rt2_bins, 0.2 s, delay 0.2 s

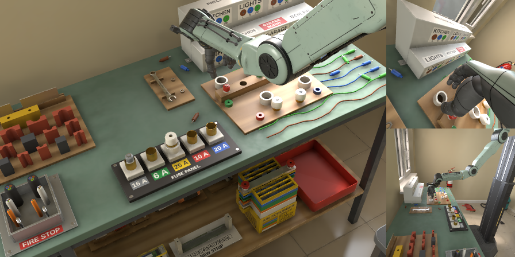R 706 -31 86, -1 0 -100, 33 -94 0, 51, tips 19 21 149, 31 91 150, 8 91 150, -13 48 80. Base. Camera -283 536 975, 64 -29 -71, -47 -88 -6

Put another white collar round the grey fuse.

0 128 128 124 128 128 128 143 128 128 128 128 128 128 128 128 128 128 128 128 128 128 128
